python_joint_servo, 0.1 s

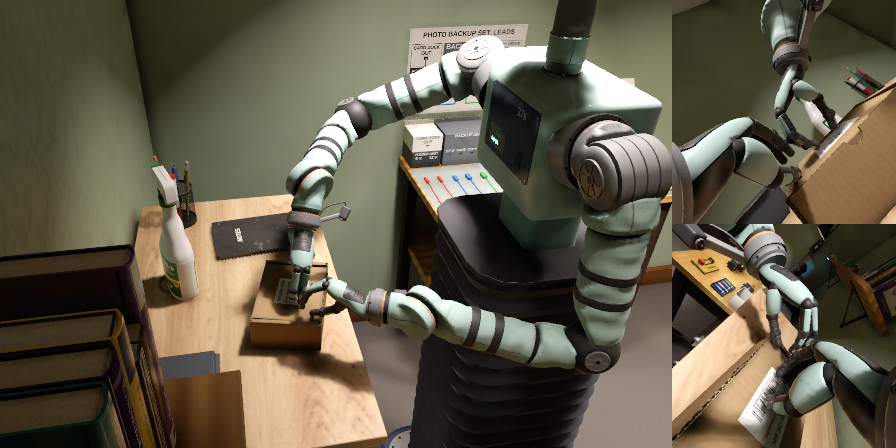R joints 60 27 -66 87 -132 58 153, 466 41 82, 14 -2 -99, 23 97 1, 26, tips 13 20 104, 18 59 105, 4 58 105. L joints -6 11 -19 111 26 -17 -8, 454 104 88, 70 -30 -64, -59 25 -77, 14, tips 12 -26 105, 18 -52 106, 3 -52 105. Torso joints 426. Base. Camera 549 881 773, -15 -83 -54, -98 17 1
right.servo_j([1.041, 0.476, -1.148, 1.519, -2.302, 1.020, 2.666])
right.gripper.move(0.026)
right.move_thumb(0.013, 0.020, 0.104)
right.move_index(0.018, 0.059, 0.105)
right.move_middle(0.004, 0.058, 0.105)
left.servo_j([-0.100, 0.184, -0.327, 1.931, 0.446, -0.302, -0.142])
left.gripper.move(0.014)
left.move_thumb(0.012, -0.026, 0.105)
left.move_index(0.018, -0.052, 0.106)
left.move_middle(0.003, -0.052, 0.105)
torso.move(0.426)
base.move(0.000, 0.000, 0.000)

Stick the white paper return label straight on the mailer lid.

right.servo_j([1.024, 0.467, -1.154, 1.514, -2.315, 1.006, 2.670])
right.move_thumb(0.012, 0.020, 0.105)
right.move_middle(0.004, 0.059, 0.105)
left.servo_j([-0.102, 0.200, -0.337, 1.904, 0.444, -0.259, -0.152])
left.gripper.move(0.013)
